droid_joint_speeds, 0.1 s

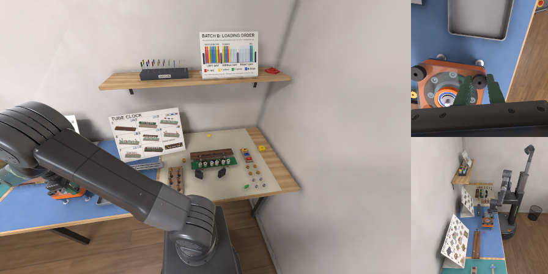R joints -70 53 66 0 61 147, 326 551 107, 0 0 -100, -97 -23 0, 25. Torso joints 495. Base. Head -9 41. Camera -86 -9 722, 74 -11 -66, -15 -99 0

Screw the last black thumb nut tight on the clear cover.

[0.00, 0.00, 0.00, 0.00, 0.00, 0.00, 0.64, 0.000, 0.000, 0.000, 0.00, 0.00, 0.00]
